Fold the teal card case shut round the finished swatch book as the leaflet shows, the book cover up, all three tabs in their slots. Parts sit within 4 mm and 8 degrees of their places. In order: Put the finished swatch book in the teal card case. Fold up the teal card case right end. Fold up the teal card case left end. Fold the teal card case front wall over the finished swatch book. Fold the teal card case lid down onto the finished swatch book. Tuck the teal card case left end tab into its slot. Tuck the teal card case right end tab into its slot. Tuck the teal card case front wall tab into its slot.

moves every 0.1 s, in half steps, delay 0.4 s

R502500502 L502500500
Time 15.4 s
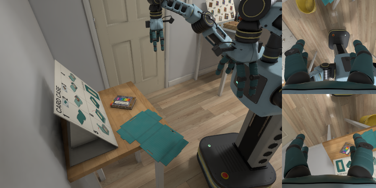C537 R515584465500600500511500401112t519434631i519566631m481566631r481434631e580565483 L569580360500600500489500599112t519566631i519434631m481434631r481566631e622562319

hold
R504500500
R504500500e502492508 Le500496498
Re505486514
Re505480516 Le500488492
Re505478518 L502500502e500488492
Re505476520 L502500502e500486490
Re505472522 Le500482488
Re505470522 Le502480488
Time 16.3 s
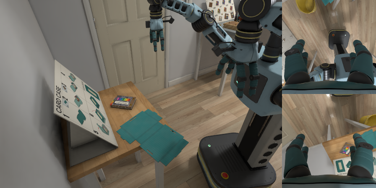C537 R515584465500600500511500401112t519434631i519566631m481566631r481434631e580564484 L569580360500600500489500599112t519566631i519434631m481434631r481566631e622561319

Re505466522 Le501478486
R502500502e505464524 Le501476486
Re503462524 Le499474486
Re503462524 Le499472484
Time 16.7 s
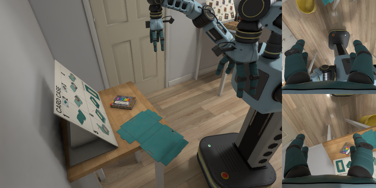C537 R515584465500600500511500401112t519434631i519566631m481566631r481434631e581559488 L569580360500600500489500599112t519566631i519434631m481434631r481566631e623559317

R502500500e501460522 Le499470484
Re501458522 L502500500e501468484
Re501456520 Le499466484
Re501456520 Le499466484
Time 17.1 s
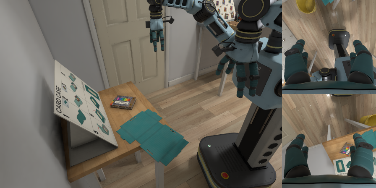C537 R515584465500600500511500401112t519434631i519566631m481566631r481434631e582553492 L569580360500600500489500599112t519566631i519434631m481434631r481566631e623554314

Re499456518 Le499466486
Re497458516 Le497466486
Re497458514 Le498466488
Re497460514 Le498466488
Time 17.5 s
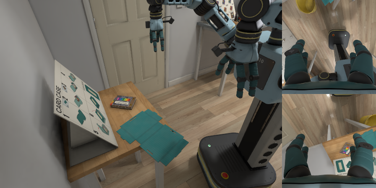C537 R515584465500600500511500401112t519434631i519566631m481566631r481434631e583545496 L569580360500600500489500599112t519566631i519434631m481434631r481566631e623549311

Re494460512 Le498466488
Re494460512 Le496466490
Re494460510 Le496464490
Re494460510 Le496464490
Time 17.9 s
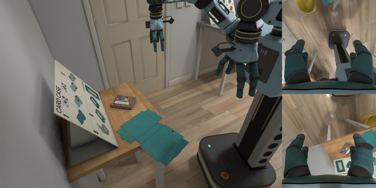C537 R515584464500600500511500401112t519434631i519566631m481566631r481434631e583537499 L569580360500600499489501599112t519566631i519434631m481434631r481566631e623543309

Re492460508 Le496464492
Re492462506 Le494464492
Re492462506 L502498502e494464492
Re490462506 Le494464492
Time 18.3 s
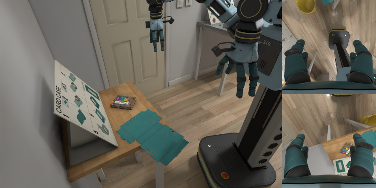C537 R515584464500600500511500401112t519434631i519566631m481566631r481434631e582530501 L569580360500600500490500599112t519566631i519434631m481434631r481566631e623536307

Re490462504 Le494462494
Re490464504 Le494462494
Re490464502 Le494462494
Re490464502 Le492462494
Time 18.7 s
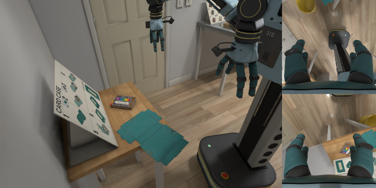C537 R515584464500600500511500401112t519434631i519566631m481566631r481434631e581523503 L569580360500600500489500599112t519566631i519434631m481434631r481566631e622530305

Re490466500 Le492466496
Re490472500 Le492470496
R504496502e492476500 Le494474498
Re492480500 L504496500e494478498
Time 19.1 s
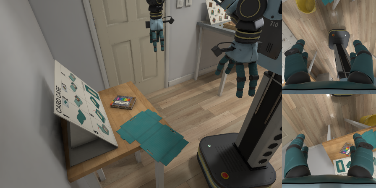C537 R515584465500600500511500401112t519434631i519566631m481566631r481434631e580516504 L569580360500600500490500599112t519566631i519434631m481434631r481566631e621523304

Re494484498 Le494480498
R502498500
Re494490498 Le494486500
hold
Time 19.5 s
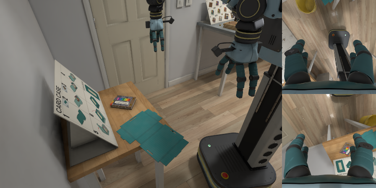C537 R515584465500600500511500401112t519434631i519566631m481566631r481434631e578510504 L569580360500600500490500599112t519566631i519434631m481434631r481566631e620517303

hold
L502498502
hold
hold
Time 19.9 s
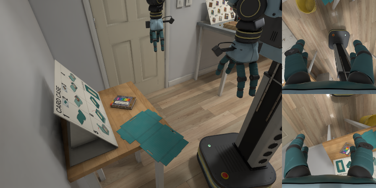C537 R515584465500600500510500401112t519434631i519566631m481566631r481434631e577508504 L569580360500600500490500599112t519566631i519434631m481434631r481566631e619515303

L502498500
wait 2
B502499501
B508497507
B517495515
B527492524
B537489532
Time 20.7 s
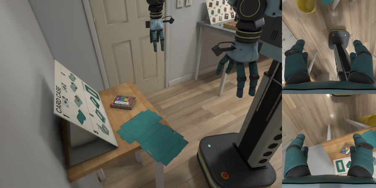C537 R515584465500600500511500401112t519434631i519566631m481566631r481434631e577507504 L569580360500600500490500599112t519566631i519434631m481434631r481566631e619514303

B545487539
B550485543
B552485545
B552485546
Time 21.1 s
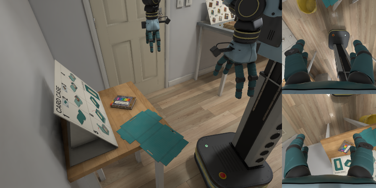C537 R507583460500600500515500401112t519434631i519566631m481566631r481434631e567507502 L566580358500600500486500599112t519566631i519434631m481434631r481566631e617514303

B550486544
B546486540
B540488534
B531491528
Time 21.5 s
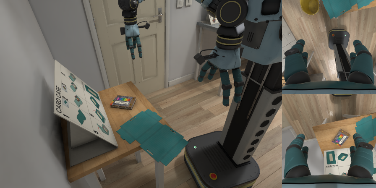C537 R481584446500600500527500404112t519434631i519566631m481566631r481434631e536507495 L552580351500600500473500596112t519566631i519434631m481434631r481566631e611514303

B522494520
B511496510
hold
hold
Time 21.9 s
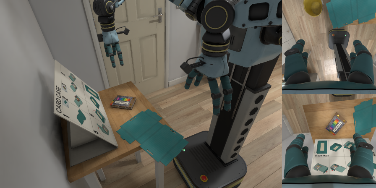C537 R459584428500600500538500408112t519434631i519566631m481566631r481434631e508507484 L540580343500600500462500593112t519566631i519434631m481434631r481566631e605514302

hold
hold
hold
hold
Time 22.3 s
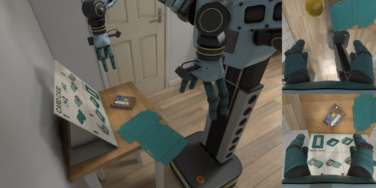C537 R453584422500600500541500409112t519434631i519566631m481566631r481434631e500507480 L538580340500600500459500591112t519566631i519434631m481434631r481566631e604514302

hold
hold
hold
Lt500506498i500494498m500494498r500505498
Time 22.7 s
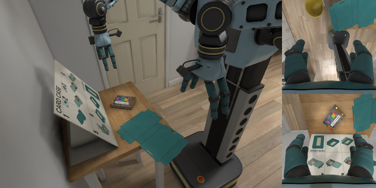C537 R453584422500600500541500409112t519434631i519566631m481566631r481434631e500507480 L538580340500600500459500591112t519566631i519434631m481434631r481566631e603514302

Lt500515492i500485492m500485492r500515492
Lt500523486i500477486m500477486r500524486
Lt500522484i500477484m500477484r500523484
Lr500516488
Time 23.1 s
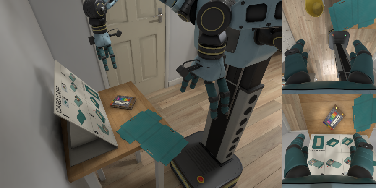C537 R454584422500600500541500409112t519434631i519566631m481566631r481434631e500507480 L538580340500600500459500591112t519566631i519434631m481434631r481566631e604514302

hold
hold
hold
hold
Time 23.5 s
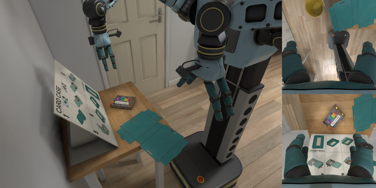C537 R453584422500600500541500409112t519434631i519566631m481566631r481434631e500507480 L538580340500600500459500591112t519588618i519414620m481414620r481587620e603514302

R502500500e485528515
Re473554529
Re467572537
Re471576533
Re475576527
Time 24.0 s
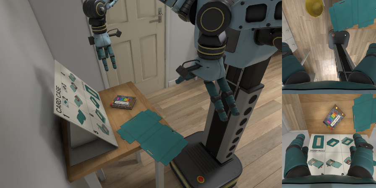C537 R453584422500600500541500409112t519434631i519566631m481566631r481434631e500507480 L538580340500600500459500591112t519593614i519406613m481406613r481594613e603514302

Re477576517
Re480576513
Re482578507
Re486576503
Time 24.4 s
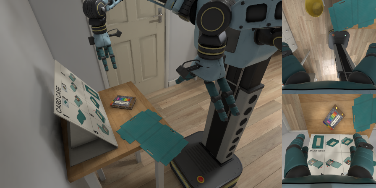C537 R454584422500600500542500409112t519434631i519566631m481566631r481434631e495517485 L538580340500600500459500591112t519593614i519406613m481406613r481594613e604514302

R502500502e488574496
Re490578490
R506508500500504500500e494570490 L496510504500506500500e486504499
R514526497500512500500e498552494 L480528513500522500500e464518495
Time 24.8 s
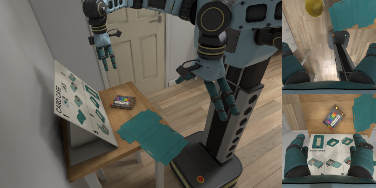C537 R453584422500600500541500409112t519434631i519566631m481566631r481434631e492531489 L538580340500600500459500591112t519593614i519406613m481406613r481594613e604514302

R520542495500518500500 L467546519500536500500e444528494
R522550495500522500500 L461556523500542500500e434528496
R524552495500524500500 L459558526500544502500
R524550495500524500500 L459558528500546502500
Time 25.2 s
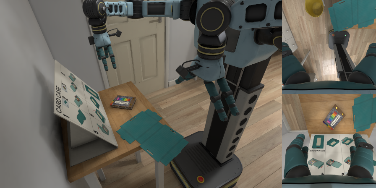C537 R454584422500600500541500409112t519434631i519566631m481566631r481434631e490544488 L538580340500600500459500591112t519593614i519406613m481406613r481594613e603514302

R524550497500524500500 L459558528500546502500
R524550497500524500500 L459558526500546502500
R524552495500524500500 L459558526502544502500
R524550495498526500500 L459558526502544504500
